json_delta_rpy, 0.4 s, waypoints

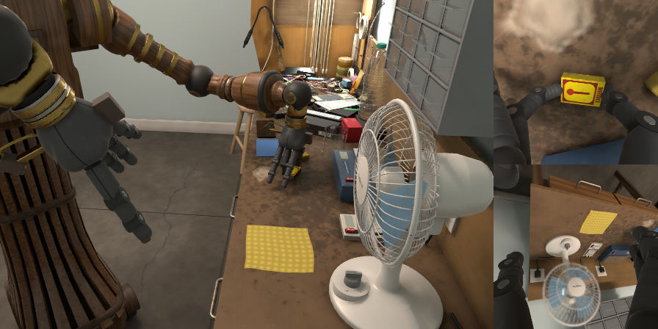R 748 21 315, 3 49 -87, -92 36 17, 126, tips 0 -76 145, 23 74 146, 0 74 146, -23 102 129. L 500 604 20, 0 -1 -100, -32 95 -1, 44, tips 0 38 145, 23 -95 136, 0 -23 144, -23 -94 136. Camera 1175 -144 596, -67 56 -49, 64 77 1

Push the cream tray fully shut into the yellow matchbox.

{"right": {"position": {"x": -0.1, "y": -0.4, "z": 0.1}, "thumb": {"thumb_x": 0.0, "thumb_y": 0.9, "thumb_z": -0.1}, "index": {"index_x": 0.0, "index_y": 0.4, "index_z": -0.2}, "middle": {"middle_x": 0.0, "middle_y": 0.4, "middle_z": -0.2}, "ring": {"ring_x": 0.0, "ring_y": -0.4, "ring_z": 0.7}}, "left": {"position": {"x": -2.1, "y": 6.3, "z": -0.6}, "rotation": {"roll": 0.4, "pitch": 0.2, "yaw": 0.0}, "grip": 0.23, "thumb": {"thumb_x": 0.0, "thumb_y": -12.3, "thumb_z": -2.0}, "index": {"index_x": 0.0, "index_y": 10.0, "index_z": 6.5}, "middle": {"middle_x": 0.0, "middle_y": 16.5, "middle_z": -3.6}, "ring": {"ring_x": 0.0, "ring_y": 12.7, "ring_z": 7.5}}}
